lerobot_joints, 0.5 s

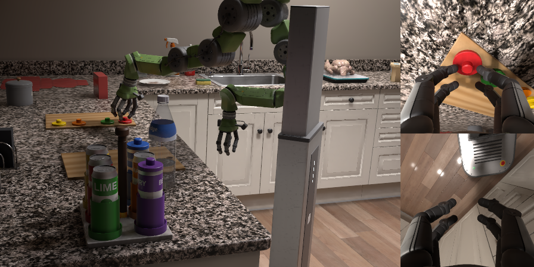R joints 1 -28 -5 121 146 107 62, 246 -201 808, 0 0 -100, 12 99 0, 40, tips 18 -28 147, 18 28 146, -18 28 146, -18 -28 146. L joints -21 37 27 24 22 -85 -58, 684 -30 951, 28 -7 -96, 25 97 0, 33, tips 18 24 146, 18 -25 146, -18 -24 146, -18 24 146. Torso joints 828. Base. Camera -486 1847 1471, 38 -89 -26, -92 -40 3
{"right_j1.pos": 0.8, "right_j2.pos": -28.1, "right_j3.pos": -4.8, "right_j4.pos": 121.2, "right_j5.pos": 145.9, "right_j6.pos": 106.7, "right_j7.pos": 62.3, "right_grip.pos": 31, "right_thumb_x.pos": 18.4, "right_thumb_y.pos": -27.6, "right_thumb_z.pos": 146.6, "right_index_x.pos": 18.4, "right_index_y.pos": 28.1, "right_index_z.pos": 146.2, "right_middle_x.pos": -18.4, "right_middle_y.pos": 28.1, "right_middle_z.pos": 146.2, "right_ring_x.pos": -18.4, "right_ring_y.pos": -28.1, "right_ring_z.pos": 146.2, "left_j1.pos": -21.4, "left_j2.pos": 36.8, "left_j3.pos": 27.1, "left_j4.pos": 24.5, "left_j5.pos": 22.5, "left_j6.pos": -84.9, "left_j7.pos": -58.2, "left_grip.pos": 26, "left_thumb_x.pos": 18.0, "left_thumb_y.pos": 24.4, "left_thumb_z.pos": 146.4, "left_index_x.pos": 18.4, "left_index_y.pos": -24.6, "left_index_z.pos": 146.1, "left_middle_x.pos": -18.4, "left_middle_y.pos": -24.4, "left_middle_z.pos": 146.1, "left_ring_x.pos": -18.4, "left_ring_y.pos": 24.3, "left_ring_z.pos": 146.1, "t1.pos": 828.2, "forward.pos": 0.0, "left.pos": 0.0, "turn_left.pos": 0.0}

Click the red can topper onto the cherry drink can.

{"right_j1.pos": 0.8, "right_j2.pos": -28.0, "right_j3.pos": -4.8, "right_j4.pos": 121.1, "right_j5.pos": 145.9, "right_j6.pos": 106.9, "right_j7.pos": 62.3, "right_grip.pos": 32, "right_thumb_x.pos": 18.4, "right_thumb_y.pos": -27.8, "right_thumb_z.pos": 146.7, "right_index_x.pos": 18.4, "right_index_y.pos": 28.4, "right_index_z.pos": 146.3, "right_middle_x.pos": -18.4, "right_middle_y.pos": 28.4, "right_middle_z.pos": 146.3, "right_ring_x.pos": -18.4, "right_ring_y.pos": -28.4, "right_ring_z.pos": 146.3, "left_j1.pos": -21.4, "left_j2.pos": 37.7, "left_j3.pos": 25.7, "left_j4.pos": 24.0, "left_j5.pos": 21.9, "left_j6.pos": -83.5, "left_j7.pos": -58.7, "left_grip.pos": 22, "left_thumb_x.pos": 18.1, "left_thumb_y.pos": 19.5, "left_thumb_z.pos": 147.2, "left_index_x.pos": 18.4, "left_index_y.pos": -20.3, "left_index_z.pos": 147.0, "left_middle_x.pos": -18.4, "left_middle_y.pos": -19.4, "left_middle_z.pos": 147.1, "left_ring_x.pos": -18.4, "left_ring_y.pos": 19.3, "left_ring_z.pos": 147.1, "t1.pos": 828.1, "forward.pos": 0.1, "left.pos": 0.0, "turn_left.pos": 0.0}
